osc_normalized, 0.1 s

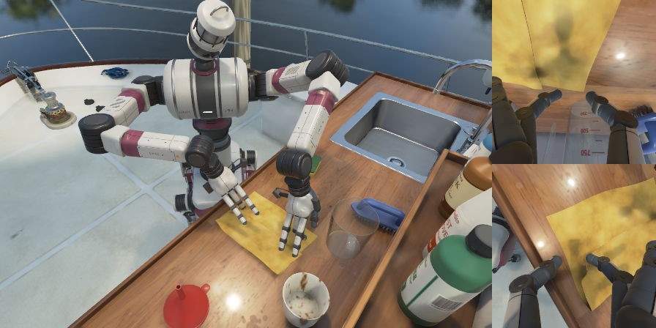R 571 98 31, 6 44 -90, 90 36 24, 37, tips 0 -28 145, 23 103 129, 0 26 146, -23 101 131. L 699 301 38, 24 25 -94, -71 71 1, 37, tips 0 28 145, 23 -103 129, 0 -27 146, -23 -103 129. Camera 1166 85 762, -72 5 -69, 7 100 0

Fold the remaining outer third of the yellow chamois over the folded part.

[-0.037, 0.032, 0.007, -0.067, 0.005, 0.054, 0.41, 0.000, 0.000, 0.000, 0.000, 0.000, 0.000, 0.000, 0.000, 0.000, 0.000, 0.000, 0.000, 0.000, 0.000, 0.000, 0.000, 0.000, 0.000, 0.40, 0.000, 0.000, 0.000, 0.000, 0.000, 0.000, 0.000, 0.000, 0.000, 0.000, 0.000, 0.000]
